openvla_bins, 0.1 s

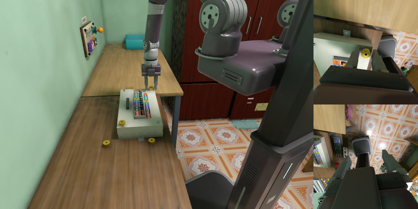R 335 -415 953, -2 86 52, 89 -22 40, 94. L -31 -93 978, -1 86 51, 99 -5 10, 38. Base. Camera 502, 2 -86 -52

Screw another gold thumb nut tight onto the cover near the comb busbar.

128 128 128 128 128 128 255 128 128 128 128 128 128 0 128 128 128
